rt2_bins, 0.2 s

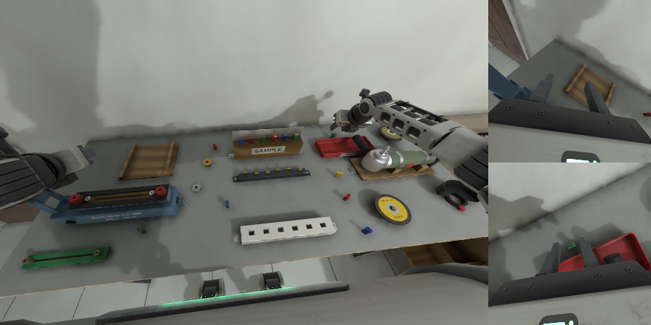R 608 -458 66, 51 -11 -85, -21 -98 0, 36. L 426 398 193, 75 35 -57, 42 -91 0, 60. Base. Head -6 52. Camera 115 -8 516, 61 -6 -79, -10 -99 0

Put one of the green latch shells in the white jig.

0 129 128 115 128 130 126 172 128 128 128 128 128 128 116 128 128 128 128 128
